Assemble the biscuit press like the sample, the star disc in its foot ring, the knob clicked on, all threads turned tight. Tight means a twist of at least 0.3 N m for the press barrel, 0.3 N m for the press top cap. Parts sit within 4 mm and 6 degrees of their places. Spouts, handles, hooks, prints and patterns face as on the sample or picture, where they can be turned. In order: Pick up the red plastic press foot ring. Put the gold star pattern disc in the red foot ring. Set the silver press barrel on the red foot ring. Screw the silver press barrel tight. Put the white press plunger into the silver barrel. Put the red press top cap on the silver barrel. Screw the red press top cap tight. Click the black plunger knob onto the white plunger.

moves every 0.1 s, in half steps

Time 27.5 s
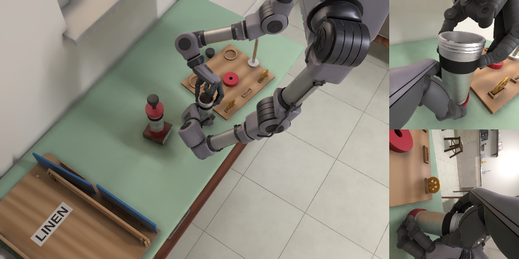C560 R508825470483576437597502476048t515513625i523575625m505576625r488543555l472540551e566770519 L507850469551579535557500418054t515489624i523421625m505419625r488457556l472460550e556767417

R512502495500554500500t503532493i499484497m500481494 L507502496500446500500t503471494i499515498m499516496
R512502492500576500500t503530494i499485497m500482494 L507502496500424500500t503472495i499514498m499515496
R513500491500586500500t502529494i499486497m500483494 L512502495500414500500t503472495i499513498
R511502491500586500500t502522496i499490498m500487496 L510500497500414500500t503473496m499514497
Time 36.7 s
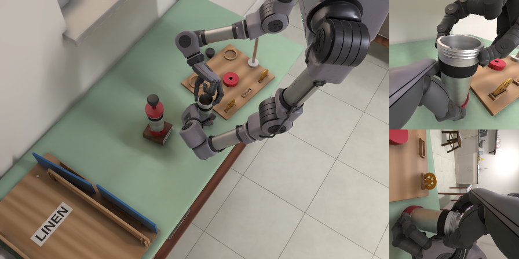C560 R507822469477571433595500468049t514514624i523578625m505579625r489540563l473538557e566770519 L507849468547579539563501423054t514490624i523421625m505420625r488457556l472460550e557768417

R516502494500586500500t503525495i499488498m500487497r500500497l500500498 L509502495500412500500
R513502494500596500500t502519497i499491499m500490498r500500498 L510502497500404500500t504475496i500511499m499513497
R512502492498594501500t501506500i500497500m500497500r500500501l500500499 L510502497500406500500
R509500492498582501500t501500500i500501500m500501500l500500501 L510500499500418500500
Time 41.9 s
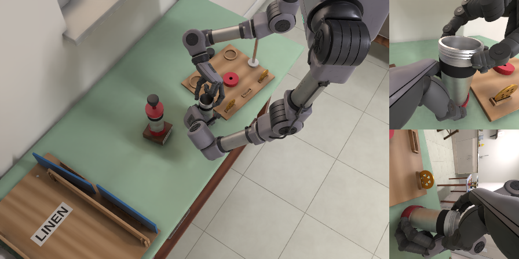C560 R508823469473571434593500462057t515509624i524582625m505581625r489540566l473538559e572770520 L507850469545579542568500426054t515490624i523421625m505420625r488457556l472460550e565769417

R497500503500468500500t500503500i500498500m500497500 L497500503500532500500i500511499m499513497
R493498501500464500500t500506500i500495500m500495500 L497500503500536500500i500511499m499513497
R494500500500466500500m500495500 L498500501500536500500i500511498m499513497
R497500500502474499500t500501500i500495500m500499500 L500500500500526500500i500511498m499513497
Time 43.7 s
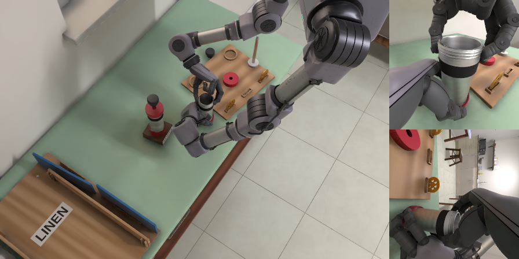C560 R508823469494571430600500491049t514514624i523578625m505577625r488542557l472539552e559768518 L507850469555579527543501410054t515490624i523421625m505420625r488457556l472460550e548764418

R500500500500512500500t504544486i498479495m500479493r500501499 L499500498500486500500t503455487i499521496m499523493
R503500500500520500500t505546485i498477495m500477493r500501499l500501499 L503500497500480500500t504454487i499522496m499524493
R504500499500522500500m500477492 L503500497500478500500t505454486i499523495
R504500499498522501500 L503500497502478499500i499523495
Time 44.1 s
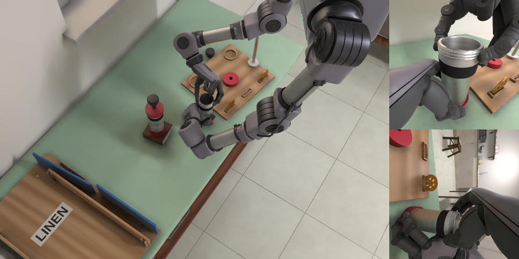C560 R508823469484571431598500478048t513514624i523577625m505577625r488543556l472540551e564769519 L507849469551579534555500417053t514489624i523422625m505419625r488457556l472460551e555767417

R502500499498522501500 L502500499502478499500
R503500500500522500500 L502502499500478500500
R503500500500522500500 L502502499500478500500
R503500500500522500500 L502500499500478500500
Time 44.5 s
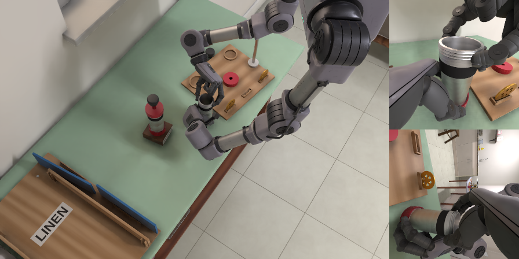C560 R508823469473571435593500462048t513514624i523577625m505577625r488543556l472540551e570770520 L507850469545579542568500427053t514489624i523422625m505419625r488457556l472460551e563769417

R502500499500522500500t507546484 L502500499500478500500
R502500499498522501500 L503500500500478500500
R502500499498522501500 L503500500500478500500
R504500499500522500500 L503500500500478500500
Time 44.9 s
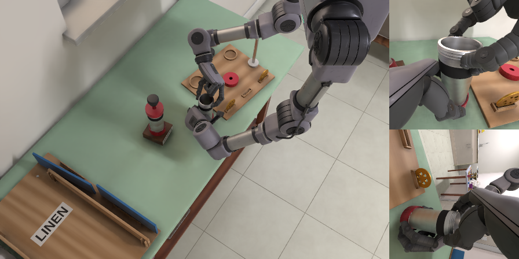C560 R508823469463571440585500448047t514515624i523578625m505577625r488543556l472540551e577771521 L507850469538579548579500438053t514489624i523421625m505419625r488457556l472460551e571770417

R503500497500522500500 L502500499501478502500t507454486i499523495m499525492
R503500497500522500500 L502500499501478502500
R502500499500522500500 L502500499500478500500
R502500499498522501500 L501500502500478500500
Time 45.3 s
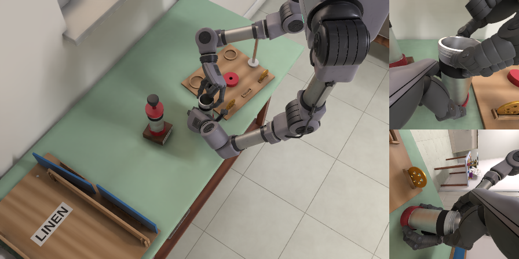C560 R508823469454571446576500435047t514514624i523578625m505577625r488543556l472540551e583771520 L507850469530579554588500452053t515489624i523421625m505419625r488457556l472460551e578771418

R502500499500524503500 L500500500500476500500
R503500497501522502500 L502500499500478500500
R503500497500522500500 L503500500500478500500
R502500499500518500500t507545484i498477494 L502500499500480500500
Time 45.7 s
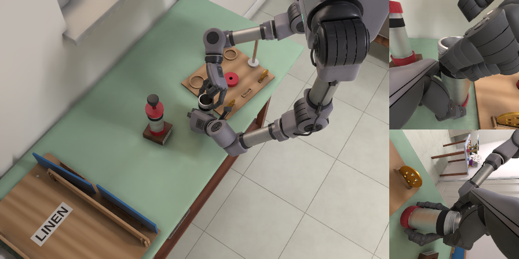C560 R508823469446571454564500424047t514514624i523578625m505577625r488543556l472540551e590770519 L507850469521579558594500467053t515489624i523422625m505420625r488457556l472460551e584770420

R502500499500514500500 L500500500500486500500
R499500498500510500500 L500500500500492500500
R499500498500508500500 L500500500500492500500
R502500499498508501500 L501500502500492500500
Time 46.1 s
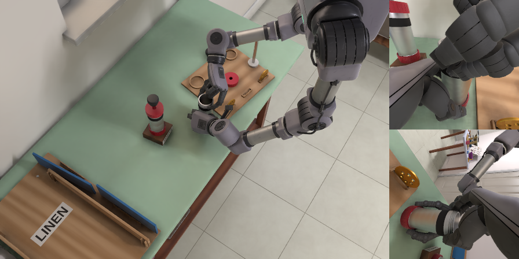C560 R508823469443571459559500419047t515514624i523578625m505577625r488543556l472540551e593769518 L507850469516579559596500473053t515489624i523422625m505420625r488457556l472460551e587770421

R503500500498506501500 L501500502500492500500
R502500499500510500500 L500500500500490500500
R500500497500516500500 L500500500500484500500
R502500496500522500500 L503500500500480500500
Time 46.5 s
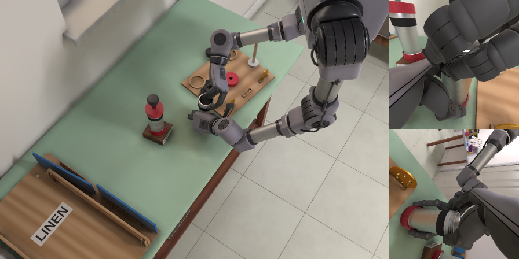C560 R508823468439571464551500414047t515514624i523578625m505577625r488543556l472540551e597769517 L507850469511579561598500482053t515489624i523422625m505420625r488457556l472460551e590770423

R503500497500522500500 L503500500500478500500
R502500499500522500500 L503500500500476500500
R502500499500522500500 L503500500500478500500
R502500499500518500500 L503500500500482500500
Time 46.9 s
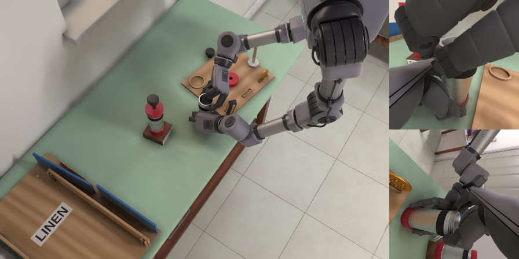C560 R508823469434571474537500407047t515514624i523578625m505577625r488543556l472540551e602767514 L507850469501579562600500498053t515489624i523422625m505420625r488457556l472460551e595769426

hold
hold
hold
hold
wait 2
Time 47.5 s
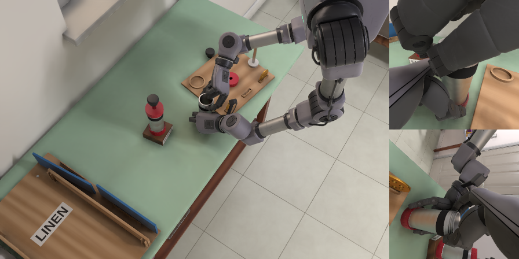C560 R508823469434571475535500406047t515514624i523578625m505577625r488543556l472540551e604767513 L507850469500579562600500500053t514489624i523422625m505420625r488457556l472460551e596768427

hold
Rt503524495i499488498m500488497
Rt499500500i500499500m500499500
Rt500499500i500501500m500501500
hold
Rt501501500i500501500m500501500
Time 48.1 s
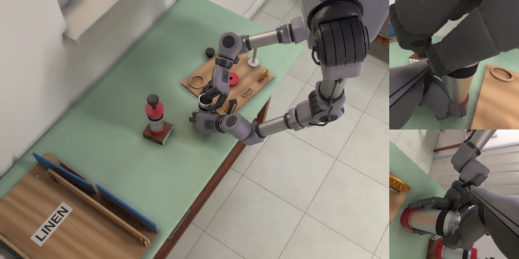C560 R508823468434571475535500406052t514512624i523579625m505579626r488543556l472540551e604767513 L507850469500579562600500500053t515489625i523422625m505420625r488457556l472460551e596768427

Rt501500500i500501500m500501500
Rt500496500i500505500m500505500 L500500500
Rt500493500i501509500m500507500r500498505l500499504
Rt500496500i501506500m500505500r500497506
Rt501500500i500502500m500501500r500497507l500499504
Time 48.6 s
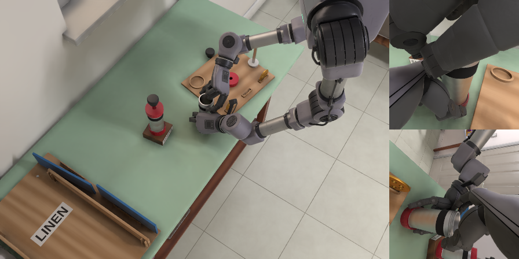C560 R508823469434571476535500406064t514506624i524587625m505585626r488541560l472539554e604766513 L507850469499579562600500501053t515489625i523422625m505420625r488457556l472460551e596768427

R500500500500494500500t501503500i500498500r500499506l500499504 L500500500500506500500
R498500501500486500500i500497500l500499504 L500500500500514500500
R497500505500470500500t500502500i500497500l500499504 L496500501500530500500
R495500507500450500500l500499502 L493500501500552500500
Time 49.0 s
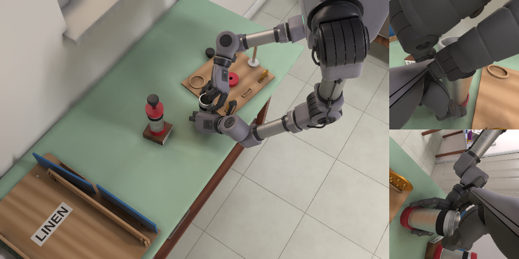C560 R508823469437571468545500411060t515509624i524585625m505584626r489540565l473538558e600768516 L508850469506579561599500489053t516489625i523422625m505420625r488457556l472460551e593769425

R494500508500436500500t500503500i500497500m500496500r500500501 L493500501500564500500
R491500508499432498500t500505500i500495500m500495500 L493500501502568499500
R494500508499440498500i500495500m500495500 L496500501502560499500
R494498505500458500500t500499500i500495500m500494500 L497500500500542500500i499523495m499524493
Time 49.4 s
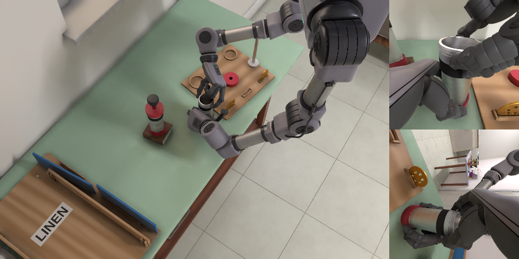C560 R508823469457570443580500440052t515512625i524580625m505580626r489540566l473538559e582771521 L507850469532579552585501447053t516489625i523422625m505420625r488457556l472460551e576771418

R500500503502476499500t500499500i500499500m500499500 L503500500500524500500
R501502502502490499500t501517498i499492499m500493498r500500498l500500499 L502500499500510497500
Rt502534492i499484497m500486495r500500497l500500497
R500500500t504544486i498477495m500479492 L502500499500502500500
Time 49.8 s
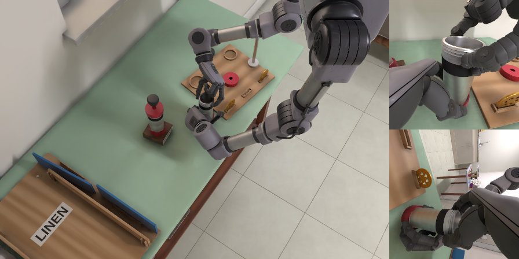C560 R508823469464571439586500449049t515514624i523580625m505577625r489540565l473538558e577771521 L507850469539579548578500438053t517489625i523421625m505420625r488457556l472460551e571770417

R502500499m500480493r500500497 L502500499
Rt504543486i498475495m500478493r500500497l500500498 L502500499500500500500
Rl500500498 Lt502454486i499523495m499523493
R502500499500504500500r500500497l500500498 L500500500500496500500
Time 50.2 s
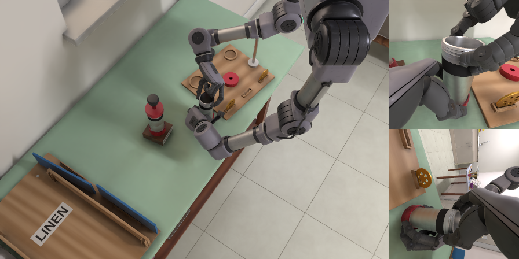C560 R508823469464571440586500449047t515516624i523579625m505576625r489540561l473538555e577771521 L507850469538579548578500438053t517489625i523421625m505420625r488457556l472460551e571770417

R502500499500512500500t505543485i498475494l500501498 L500500500500488500500
R503500500498518501500r500501497l500501498 L502502499500482500500
R503500500498520501500 L502502499500480500500
R503500500500520500500r500501498l500501498 L502502499500478500500
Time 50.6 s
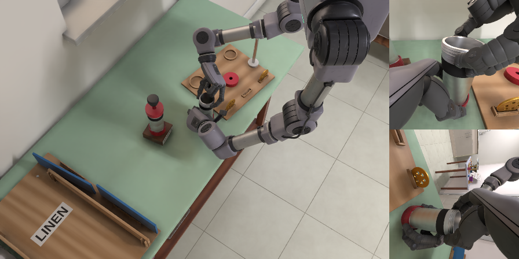C560 R508823469457571444580500440047t513515624i523579625m505576625r488541558l473539553e582771521 L507849469533579552584500446053t515489624i523422625m505420625r488457556l472460551e576771418

R502500499500522500500 L502502499500478500500
R502500499500518500500 L500502500500482500500
R498500501500492500500t508543485r500501499l500501499 L498500501500506500500
hold
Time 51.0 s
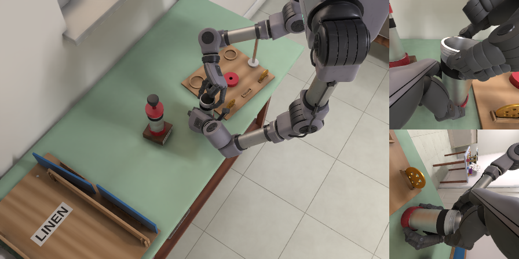C560 R509823469455571446576499435047t512515624i523578625m505576625r488541557l472540551e584771520 L508849469530579554588500452053t513489624i523422625m505419625r488457556l472460551e579771418

hold
hold
hold
R503500500500512500500 L502500499500490500500
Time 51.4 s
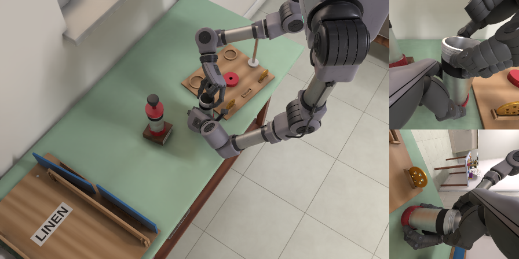C560 R508823469456571445577500437047t514515624i523578625m505576625r488542556l472540551e583771521 L507849469531579553587500450053t514489624i523422625m505420625r488457556l472460551e578771418

R504500499500522500500 L502500499500478500500
R506500498500526500500 L504500499500474500500t507454486i499523495m499524493
R502500499500524500500t509544485i498476495r500501500 L503502497500476500500
hold
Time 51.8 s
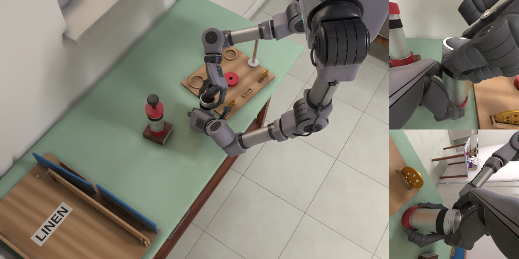C560 R508823469448571453567499426046t512516624i523578625m505575625r488542556l472540551e590770520 L508849469522579557593500464053t511488624i523422625m505419625r488457556l472460551e584770420

R498500501500508500500
Rt511543485 L497502497500496500500t511454486i499522495m499525492
hold
Rt509534491i498482497m500485496
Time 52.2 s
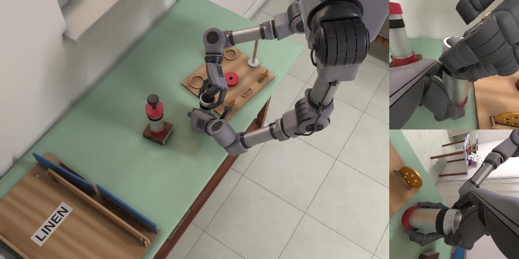C560 R508823469448571454566499424046t512516624i523578625m505575625r488543556l472540551e590770520 L508849469522579557594500465053t512488624i523422625m505419625r488457556l472460551e585770420

Rt503512499i499494500m500495499 L499502498
Rt499500500i500501500m500501500
Rt499500500
Rt499500500i500501500m500502500 Li499522495m499523493
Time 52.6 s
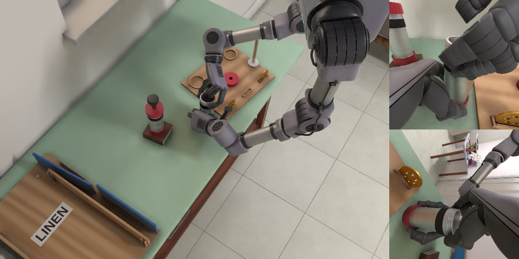C560 R508823469447571454565499424049t511513624i523580625m505575625r488543556l472540551e590770520 L508849469521579558594500466053t517489625i523422625m505420624r488457556l472460551e585770420

R503500500t501500500i500501500m500502500
Rt501499499i500503500m500504500
Rt502495499i501506500m500508500r500499503l500499502
Rt503494499i501507500m500509500r500499505l500499504
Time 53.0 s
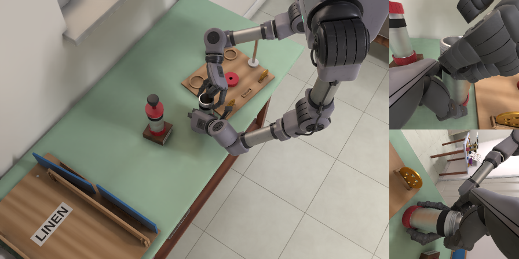C560 R508823469447571454564499424056t512511624i524583625m505580625r488543557l472540551e591770520 L507849469520579558594500466053t517489625i523422625m505420624r488457556l472460551e585770420

Rt504496500m500506500r500499505l500499504
R501498502498500501500t502500500i500501500m500501500r500499505l500499505
R516486513497498503500t501502501i500498500r500499505l500499504
R535474528494498505500t500504500r500499504l500499504 Lt503454485i499522495m499523494
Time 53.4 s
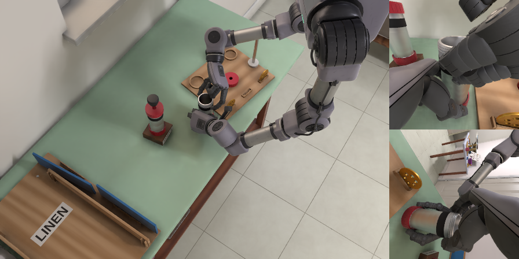C560 R510822470446570453565499424063t515508624i524587625m505585625r489541563l473538557e593770521 L507849468521579558594500466053t518489625i523422625m505420624r488457556l472460551e585770420

R556468544488496508500t500507500i500495500m500496500
R569468557481494511500t500509500i499492500m500493500
R575468570480492514500t500511500i499490500m500490500
R570470579483494514500t500511500i499489500m500489500
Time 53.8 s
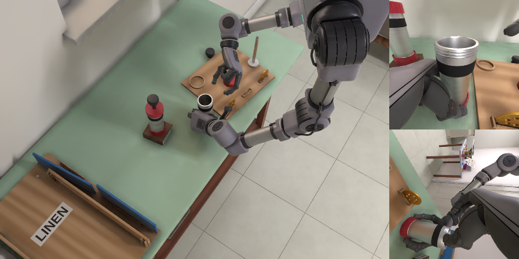C560 R523815481443560444568496427046t515517624i523579625m505578625r489541566l473538559e606766534 L507849469521579558594500466053t517489624i523422625m505420625r488457556l472460551e585770420

R557472588492498512500t500510500i499489500m500489500 Lt502454486i499522496m499523493
R543474594501500507500t500501500i500498500m500499500 Li499522496m499523493
R537474600510500505500t501515497i499492499m500493498r500500498l500500499 Li499522495m499524493
R534474599514498504500t500499500i500498500m500498500r500500501l500500501
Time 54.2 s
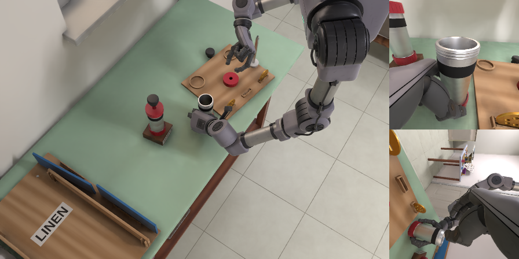C560 R534809501441557443569499428029t515526624i523570625m505570625r489541565l473538559e617756556 L507849469521579558594500466053t515489624i523422626m505420625r488457556l472460551e585770420

R533470598512494505500t500501501i500496500m500496501
R532468596509492508500t500505499i500496499m500498500r500500501l500499500
R530464598506490510500t502522493i499489497m500490496r500500497l500500497
R528464594503488510500t500499500i500501500m500499500r500499500l500500499
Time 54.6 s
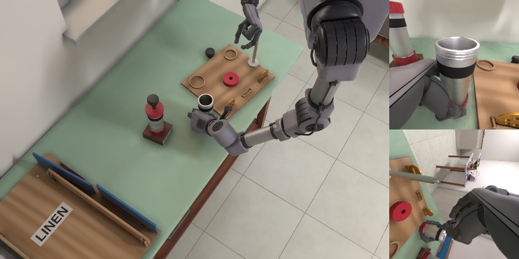C560 R541802522441558444573508432013t516535622i522563624m505564624r489541565l473537559e617736583 L507849469521579558594500466053t515489624i523422625m505420625r488457556l472460551e585770420

R524468590504488507500m500502501l500500501
R524478584504488505500r500500502
R540500571505488496500i500502501
R559522557505488488500
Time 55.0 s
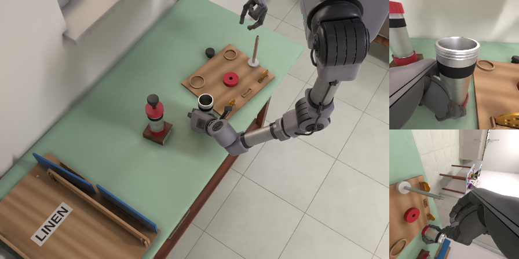C560 R547797540446559440579511440023t515528624i522567625m505566625r489540566l473537560e607711602 L507849469521579558594500466053t515489624i523422625m505420625r488457556l472460551e585770420

R570534533504492483500
R566534510504498480500
R556530495503500482500
R539524493502500487500
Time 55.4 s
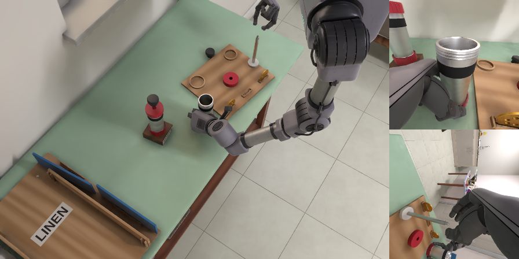C560 R562804543456566440582502442024t515527624i522567625m505566625r489540566l473537560e612712600 L507849469521579558594500466053t515489624i523422625m505420625r488457556l472460551e585770420

R522514495502498493500
R507504499502498496500
hold
hold
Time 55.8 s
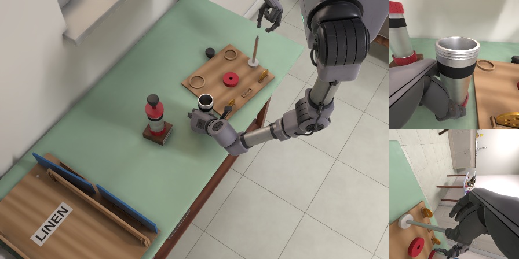C560 R564806543458568440582500443024t515527624i522567625m505566625r489540566l473537560e614714598 L507849469521579558594500466053t515489624i523422625m505420625r488457556l472460551e585770420

R490514485
R481530472
R476534465
R478530471t500501501i500498500m500499501
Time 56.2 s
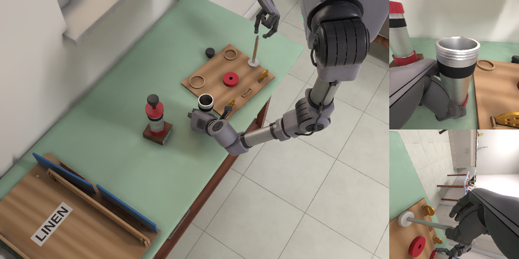C560 R561811538458568440582500443024t515527624i522567625m505566625r489540566l473537560e617725591 L507849468521579558594500466053t515489624i523422625m505420625r488457556l472460551e585770420

R485522479t500504501i499494500m500496501
R490516485
R494508492t500506500i499494500m500494500
Rt500506500i499494500m500494500
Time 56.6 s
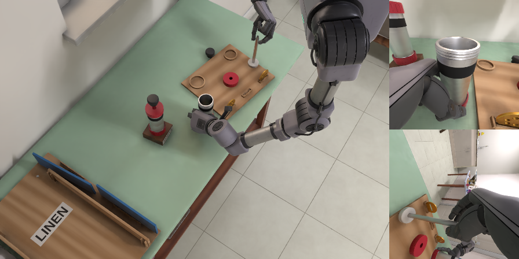C560 R559815535458568440582500443015t515531625i522561626m505562626r489540566l473537560e618732585 L507849469521579558594500466053t515489624i523422625m505420625r488457556l472460551e585770420

Rt500506500i499494500m500494500
Rt500506499i499493499m500494499
Rt500501499i500499499m500494499
Rt501507498i500496499m500498499
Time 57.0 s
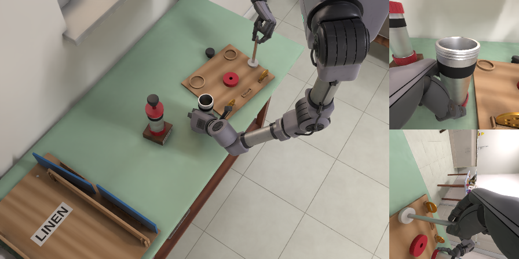C560 R559815535458568440582500443008t515533625i521557626m505556626r489540566l473537560e618732585 L507849469521579558594500466053t515489624i523422625m505420625r488457556l472460551e585770420

Rt501512497i500495498m500497498r500500498l500500498
Rt501513496i499494498r500500497
R499496498t501510497l500500497
R493478495r500500497
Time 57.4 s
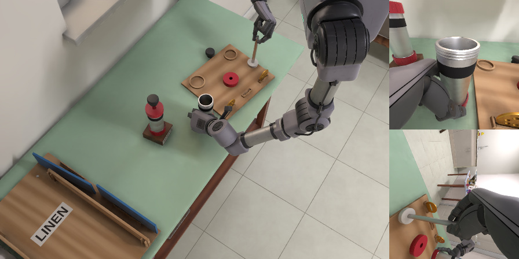C560 R559814535458569440582500443007t515535625i521557626m505557626r489540564l473537558e618732585 L507849469521579558594500466053t515489624i523422625m505420625r488457556l472460551e585770420

R486458486m500496498r500500497l500500498
R470448465499500498500l500500498 Lt506454486i499522495m499524492
R456446443t501510497r500500497l500500498
R443450427499500498500t501511497i499493498m500495498l500500498
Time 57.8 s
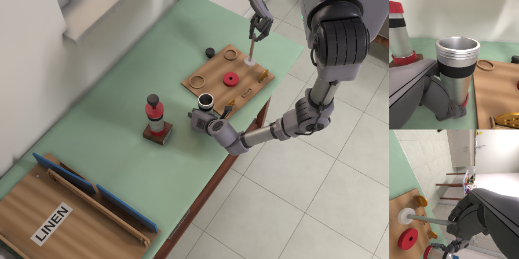C560 R553804528459569440582499443007t515535625i521557626m505556626r489540561l473537555e615731588 L507849469521579558594500466053t516489624i523422625m505420625r488457556l472460551e585770420

R439456426500500497500t501512497r500501497l500501498
R437456423l500501498
R438454421502500499500r500501498l500501498 Li499522495m499524492
R441452424r500501498 Li499522495m499524492
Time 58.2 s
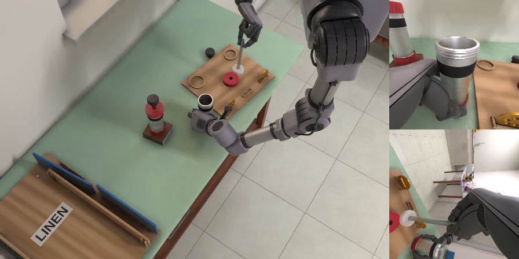C560 R540795512460570441582499443006t515535625i521557626m505556626r488541558l473538553e610747576 L507849469521579558594500466053t516489624i523422625m505420625r488457556l472460551e585770420

R442450423500502500500 Li499522495m499524492
R445452423500504500500r500501499l500501499 Li499522495m499524492
R444454422500504500500 Lt504454485i499522495m499524492
R440458420500506500500 Li499522495m499524492
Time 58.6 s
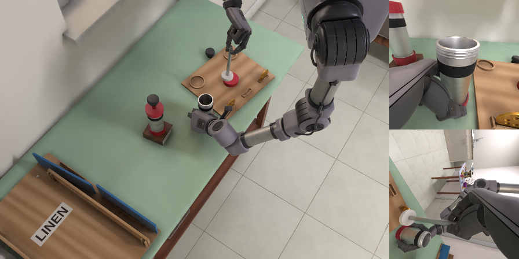C560 R528785495458570442581499441006t515535625i521557626m505556626r488542556l472539551e599762556 L507849469521579558594500466053t516489624i523422625m505420625r488457556l472460551e585770420

R440464420501506502500 Li499522495m499524492
R441470421503506500500 Li499522495m499524492
R445476426502506499500 Li499522495m499524492
R451482434502504499500 Lt504454486i499522496m499524493
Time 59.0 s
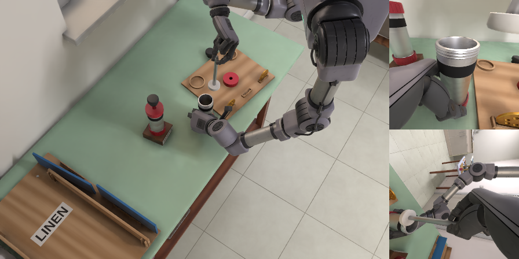C560 R515779478456571445578500437006t515535625i521557626m505556626r488542556l472539551e586770530 L507849469521579558594500466053t516489624i523422625m505420625r488457556l472460551e585770420

R462490443502504499500 Li499522496m499524493
R475504461 Li499522495m499524492
R485514476 Li499522495m499524492
R495512491502500499500 Li499522495m499524492
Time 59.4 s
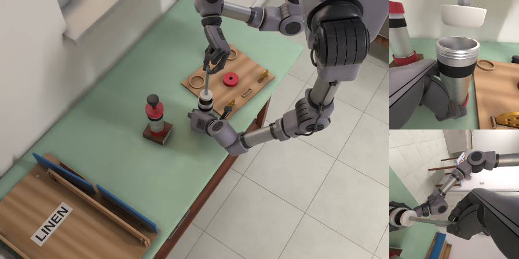C560 R509779469455572447577500436006t515535625i521557626m505556626r488542556l472539551e581771517 L507849469521579558594500466053t515489624i523422626m505420625r488457556l472460551e585770420

Lt504454486i499522495m499524492
R500500500 Li499522495m499524492
Li499522495m499524492
R499500498 Li499522495m499524492
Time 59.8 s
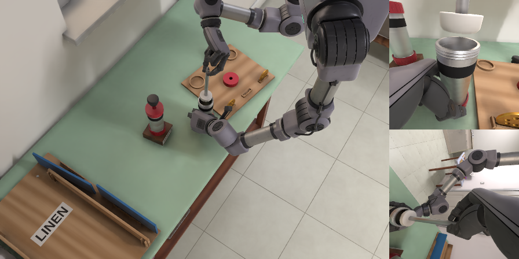C560 R509780469456573447577500436006t515535625i521557626m505556626r488542556l472539551e580770517 L507849469521579558594500466053t515489624i523422626m505420625r488457556l472460551e585770420

R493504498499500496500 Li500522495m499524492
R489510496499500493500 Li500522495m499524492
R492512499 Li500522495m499524492
R497512500 Li500522495m499524492
